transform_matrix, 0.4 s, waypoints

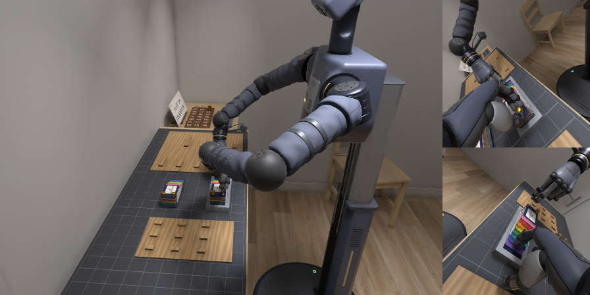R 425 -123 53, 1 2 -100, 4 100 2, 68, tips 15 5 124, 24 88 125, 6 89 125, -10 41 66, -22 39 59. L 412 82 116, 0 0 -100, 24 97 0, 8, tips 15 -36 124, 24 -59 125, 6 -59 125, -10 -43 56, -22 -42 51. Base. Camera 389 1066 802, 3 -88 -47, -100 -3 0
right matrix: -0.999 0.043 0.007 0.425 0.043 0.999 0.017 -0.123 -0.006 0.017 -1.000 0.053; gripper: 0.068; thumb: 0.015 0.005 0.124; index: 0.024 0.088 0.125; middle: 0.006 0.089 0.125; ring: -0.010 0.041 0.066; little: -0.022 0.039 0.059
left matrix: -0.970 0.242 0.001 0.412 0.242 0.970 0.002 0.082 0.000 0.003 -1.000 0.116; gripper: 0.008; thumb: 0.015 -0.036 0.124; index: 0.024 -0.059 0.125; middle: 0.006 -0.059 0.125; ring: -0.010 -0.043 0.056; little: -0.022 -0.042 0.051
base: 0.000 0.000 0.000

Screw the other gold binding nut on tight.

right matrix: -0.999 0.044 -0.002 0.424 0.044 0.999 -0.001 -0.124 0.002 -0.001 -1.000 0.048; gripper: 0.070; middle: 0.006 0.092 0.127; little: -0.021 0.040 0.059
left matrix: -0.970 0.243 0.003 0.414 0.243 0.970 0.002 0.075 -0.002 0.002 -1.000 0.115; gripper: 0.000; thumb: 0.016 -0.045 0.121; index: 0.023 -0.055 0.123; middle: 0.006 -0.055 0.123; little: -0.021 -0.042 0.051
